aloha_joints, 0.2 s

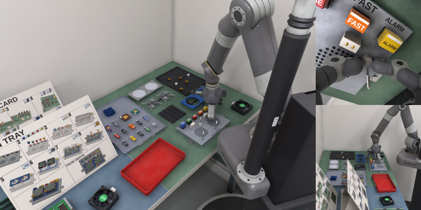R joints -51 20 -38 138 3 34 27, 399 61 24, -1 -12 -99, 85 -52 5, 11, tips 0 -19 158, 30 95 176, 0 15 160, -30 95 176. Torso joints 737. Base. Camera -482 576 885, 75 -19 -63, -27 -96 -3
[-0.890, 0.352, -0.669, 2.400, 0.058, 0.595, 0.465, 0.07, 0.000, -0.019, 0.158, 0.030, 0.095, 0.176, 0.000, 0.015, 0.160, -0.030, 0.095, 0.176, 0.737, 0.000, 0.000, 0.000]

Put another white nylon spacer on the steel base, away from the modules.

[-0.907, 0.331, -0.687, 2.401, 0.033, 0.614, 0.476, 0.09, 0.000, -0.020, 0.158, 0.030, 0.115, 0.165, 0.000, 0.017, 0.160, -0.030, 0.113, 0.166, 0.737, 0.000, 0.000, 0.000]
